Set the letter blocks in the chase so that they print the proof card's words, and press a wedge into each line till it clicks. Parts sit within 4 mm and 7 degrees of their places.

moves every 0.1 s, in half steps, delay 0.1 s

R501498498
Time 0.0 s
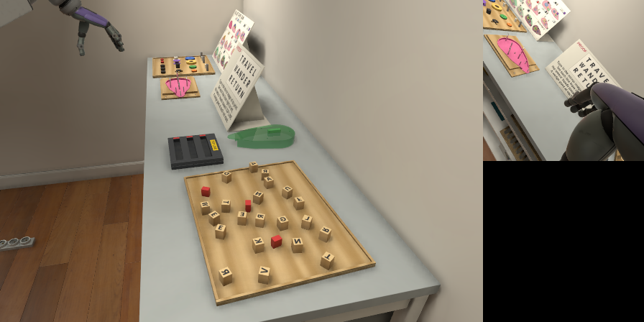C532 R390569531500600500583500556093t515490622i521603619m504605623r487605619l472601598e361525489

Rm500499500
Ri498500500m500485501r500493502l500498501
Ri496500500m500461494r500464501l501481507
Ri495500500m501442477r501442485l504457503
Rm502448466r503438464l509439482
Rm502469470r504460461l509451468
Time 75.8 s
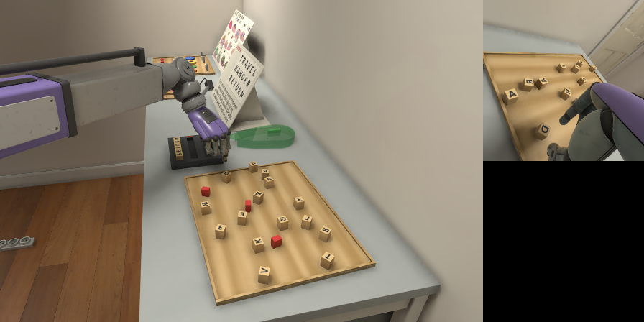C532 R492618446504600507566503425013t515525622i516570623m506536587r491531578l482533570e456564439

R585498394503562499500
R585500394503562497500
R583500393503562497500
R583502393503562497500
R582504395501562496500
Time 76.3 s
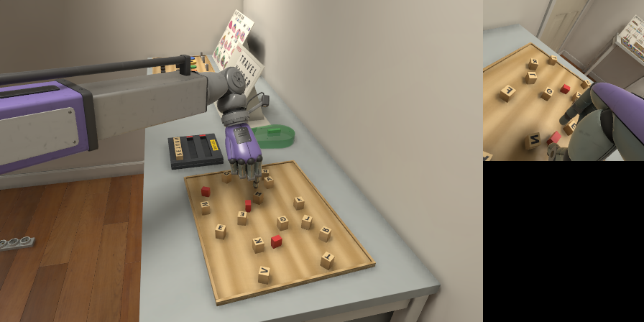C532 R514618419509599507517505402013t515525622i516570623m506536587r491531578l482533570e484564424

R583508393501562496500
R582510395501562496500
R584512396501562496500
R580516401501560496500
R575518405499556496500
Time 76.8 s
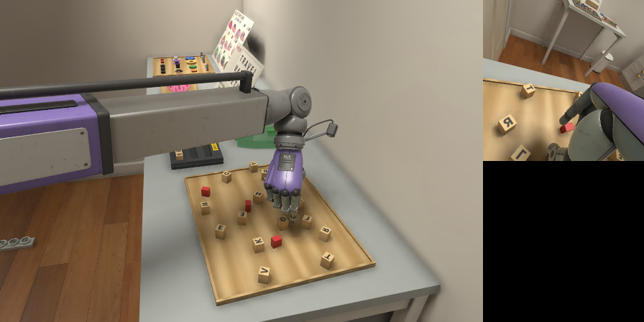C532 R536621393515599502462507408013t515525622i516570623m506536587r491531578l482533570e515567405

R564518416499548496500
R547514436499536496500
R531508458501524496500
R513502481501512498500
hold
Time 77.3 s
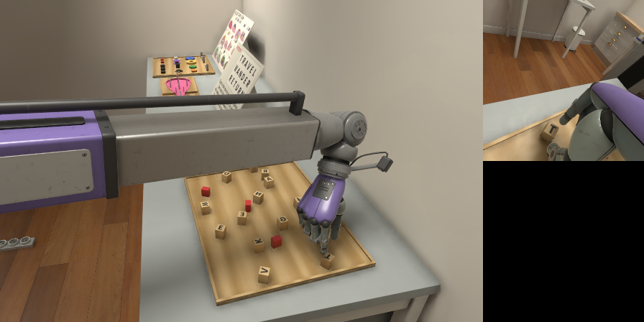C532 R548625378517598497437509423013t515525622i516570623m506536587r491531578l482533570e532570392

R498498499
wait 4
R498498499
hold
hold
hold
R496518488500504500500t500502500i499501500
R494536481500506500500t500504500i499499500
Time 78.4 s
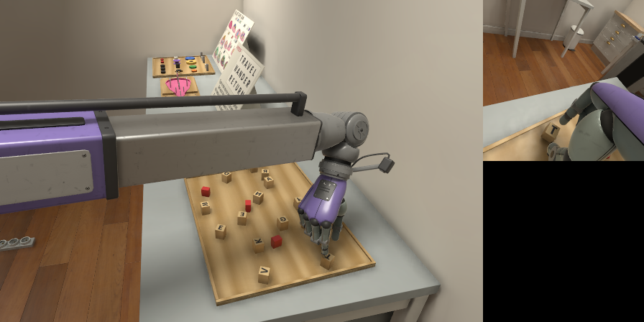C532 R548625379518598497437509423013t515525622i516570623m506536587r491531578l482533570e532571392

R495534484
R496520492500502500500t500504500i500498500
Rt500503500i500498500
Rt500503500i500498500
R498498499t500503500i500497500
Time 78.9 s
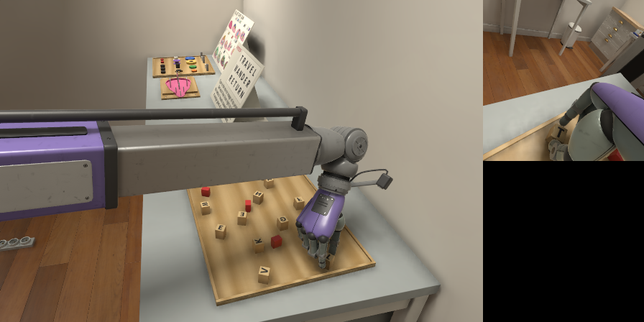C532 R547632376517598496434509425007t515530622i515568623m506536587r491531578l482533570e532576390

Rt500503500
Rt500503501i500497500
Rt500503500i501496499
Rt500500499i500499500
Rt501505498i501495499m500499499r500500498l501500500
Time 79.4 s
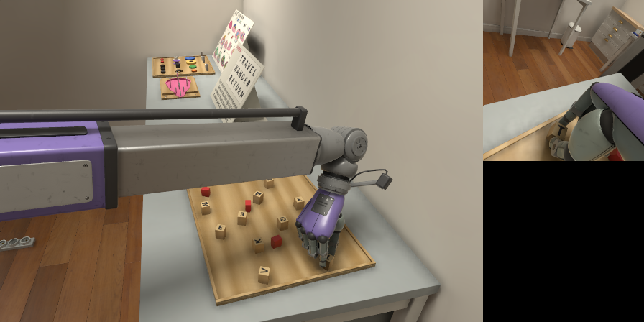C532 R547632376517598496434509425003t515533622i515565623m506536587r491531578l482533570e532576390

Rt501507497i501492499m500498496r500499496l501499496
R499484497
R499462497m500498496r500499496l501499496
R490444511498490499500m500498496r500499496l501499496
R473440535497472501500i501494499m500498496r500499496
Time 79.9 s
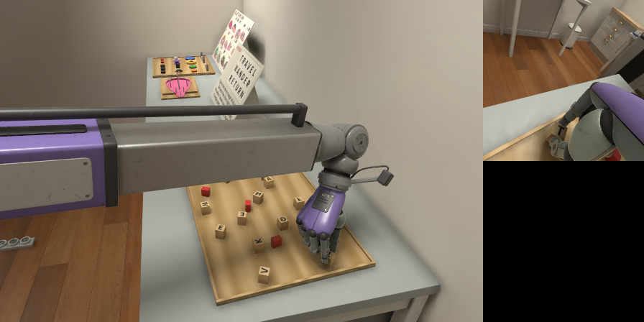C532 R547627376517598496435509425001t515533621i516564622m506534582r491530574l483531565e530571391

R458452562497454503500m500499496r500499496l501500496
R446470579497442503500m500499496r500499496l501500497
R439486587495438502500m500499496r500499496l501500497
R435492590496438501500i500495499r500499496
R437494591496438501500m500500497r500500496
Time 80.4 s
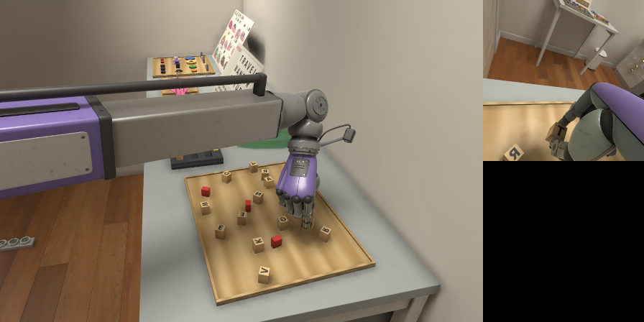C532 R534619395516599500475504403000t515533621i516564622m506532576r492529569l483531560e507565409

R438494589496438501500
R438496589496436501500
R436496588496436499500t501507498m500501498r500500497
R436498588496438499500
R438498589496438499500
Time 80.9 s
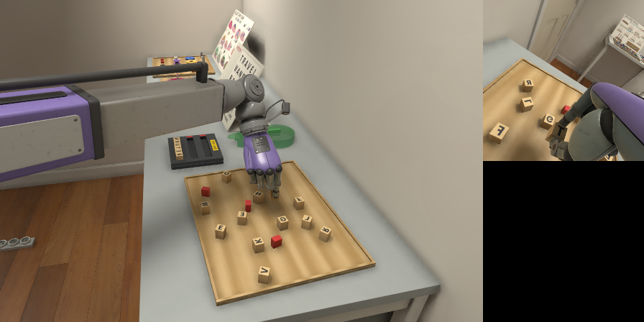C532 R518618418514599504531500405000t515533621i516564622m506533573r492529567l483531558e479566424

R438498589496438499500
R438498589497436497500
R439498587497438497500
R438498589497438497500
R438498589499436496500
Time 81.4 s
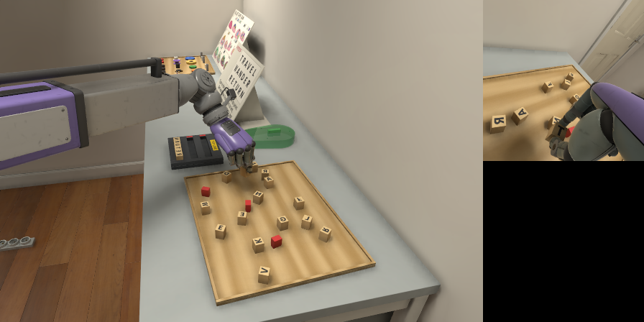C532 R502618442513599507577494436001t516533621i516564622m506533572r492529566l483531558e456567433

R439498587499436496500
R439498587499438496500
R441500587501438496500
R442504584501440496500
R445506581501442496500
